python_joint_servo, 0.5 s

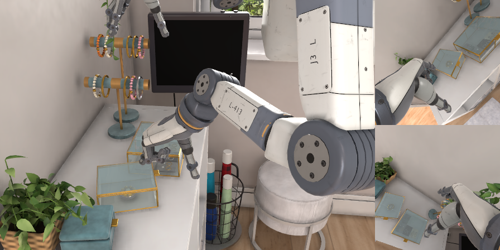R joints 29 41 -36 144 29 -108 56, 361 -135 361, 0 0 -100, 100 0 0, 96, tips 15 -12 123, 21 106 124, 4 106 125, -13 107 122, -28 104 102. L joints -9 33 -52 121 -15 -62 48, 270 55 138, 0 0 -100, -96 30 0, 72, tips 15 12 123, 15 -106 124, 6 -44 74, -10 -40 66, -21 -39 60. Torso joints 760. Camera 153 684 589, 11 -87 -49, -99 -12 0
right.servo_j([0.514, 0.723, -0.622, 2.510, 0.503, -1.888, 0.986])
right.gripper.move(0.096)
right.move_thumb(0.015, -0.012, 0.123)
right.move_index(0.021, 0.106, 0.124)
right.move_middle(0.004, 0.106, 0.125)
right.move_ring(-0.013, 0.107, 0.122)
right.move_little(-0.028, 0.104, 0.102)
left.servo_j([-0.164, 0.573, -0.907, 2.118, -0.257, -1.085, 0.829])
left.gripper.move(0.072)
left.move_thumb(0.015, 0.012, 0.123)
left.move_index(0.015, -0.106, 0.124)
left.move_middle(0.006, -0.044, 0.074)
left.move_ring(-0.010, -0.040, 0.066)
left.move_little(-0.021, -0.039, 0.060)
torso.move(0.760)

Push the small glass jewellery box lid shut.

right.servo_j([0.514, 0.723, -0.623, 2.510, 0.502, -1.889, 0.986])
left.servo_j([-0.166, 0.619, -0.889, 2.169, -0.221, -1.101, 0.826])
left.move_little(-0.021, -0.040, 0.059)
